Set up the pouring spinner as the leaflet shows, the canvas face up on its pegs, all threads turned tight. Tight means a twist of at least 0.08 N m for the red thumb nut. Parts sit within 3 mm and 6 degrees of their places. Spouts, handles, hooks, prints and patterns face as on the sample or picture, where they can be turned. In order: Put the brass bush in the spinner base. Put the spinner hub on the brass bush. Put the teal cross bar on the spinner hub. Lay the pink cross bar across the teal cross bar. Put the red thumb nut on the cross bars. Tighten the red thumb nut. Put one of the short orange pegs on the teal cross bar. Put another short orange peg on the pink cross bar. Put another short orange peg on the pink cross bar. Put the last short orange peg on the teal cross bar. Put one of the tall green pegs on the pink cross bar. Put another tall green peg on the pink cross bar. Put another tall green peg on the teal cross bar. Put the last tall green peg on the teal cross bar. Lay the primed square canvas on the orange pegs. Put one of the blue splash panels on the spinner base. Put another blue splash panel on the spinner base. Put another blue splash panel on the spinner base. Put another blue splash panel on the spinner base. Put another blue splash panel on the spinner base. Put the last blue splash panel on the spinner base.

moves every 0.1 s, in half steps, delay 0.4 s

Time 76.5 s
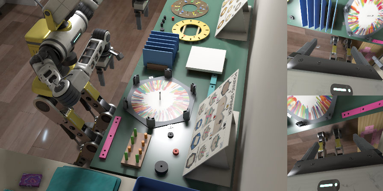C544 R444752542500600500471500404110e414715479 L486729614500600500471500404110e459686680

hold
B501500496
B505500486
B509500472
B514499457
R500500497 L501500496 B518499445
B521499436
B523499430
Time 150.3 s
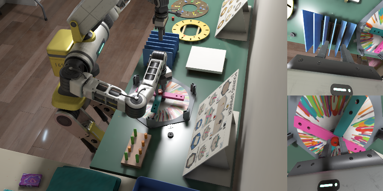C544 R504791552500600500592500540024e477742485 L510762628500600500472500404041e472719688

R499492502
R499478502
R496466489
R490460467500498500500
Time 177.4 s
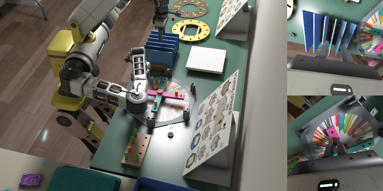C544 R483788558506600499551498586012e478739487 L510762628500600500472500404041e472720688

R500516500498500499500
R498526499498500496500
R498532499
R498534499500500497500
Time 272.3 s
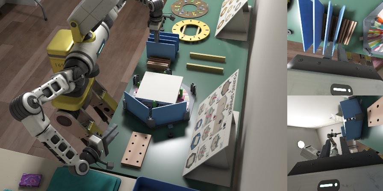C544 R457757470558500581500600500030e386702451 L503771634500600500471500404016e463724693

L500512500
hold
hold
L500498500499500502484
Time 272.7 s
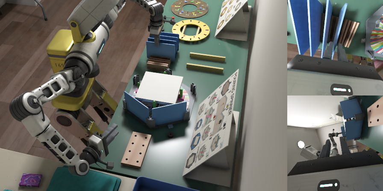C544 R457757470558500581500600500030e386702451 L504777634500600500471500404016e463725693

hold
hold
L500500500
L500498500
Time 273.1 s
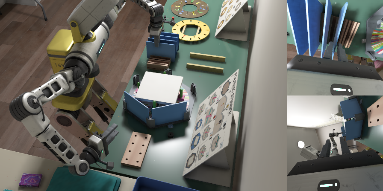C544 R457757470558500581500600500030e386702451 L504778633500600500471500404016e463726693

L500486500
L500466500
L501438498501498498500
L504414491501496498500e514468491
L513410467500484500500
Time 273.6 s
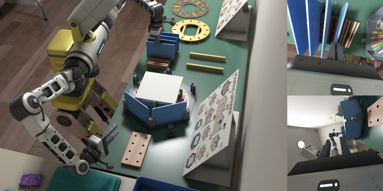C544 R457757470558500581500600500030e386702451 L504778634499600500471499404003e463726693

L522420439500472500500
L528440421500464500500
L532456416498462499500
L532470416498460499500
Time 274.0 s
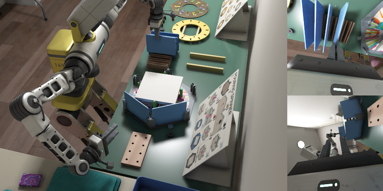C544 R457757470558499581501600500030e386702450 L504764632500600500473500404003e464722692

L530478415500460500500e553448430
L531482413500460500500e549452426
L531484413498460499500e543460424
L532488416498460499500e538466424
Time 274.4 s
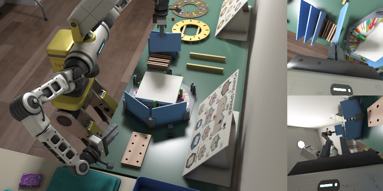C544 R457757470558500581500600500030e386702450 L510752616500600500500500400003e478710682

L532490416498460499500
L533492414500460497500
L531496413500462500500
L530498415500462500500
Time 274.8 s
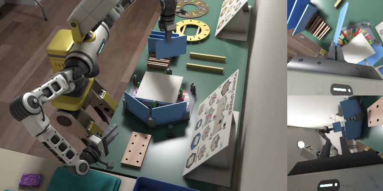C544 R457757470558500581500600500030e386702450 L517748597499600500529500404003e489700666

L532500416498460499500
L532502416500460497500
L532504416500460500500e510496407
L530506415500460500500
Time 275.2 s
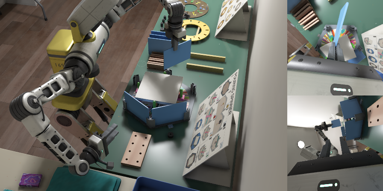C544 R457757470558500581500600500030e386702451 L524747579499600500555501417003e496695648

L532510416500460497500
L532516416500462497500
L532522416500462500500
L527530425500466500500
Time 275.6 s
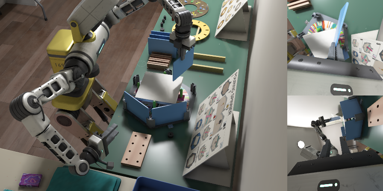C544 R457757470558500581500600500030e386702450 L531748561499600500578501437003e500694629

L523538440500472497500
L516538467500482497500
L507534488
L501522498
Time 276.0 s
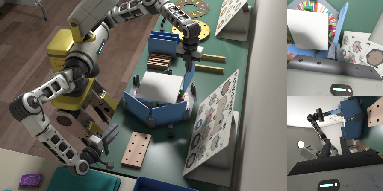C544 R457757470558500581500600500030e386702450 L537752543499600500592501461003e500699607

L500510503
hold
L500500500
hold
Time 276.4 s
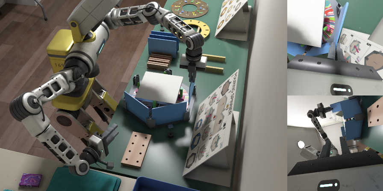C544 R457757470558500581500600500030e386702450 L540760536500600500596500472003e500705596

hold
hold
L500508500
L498518499e500500497
L497526500502500501500
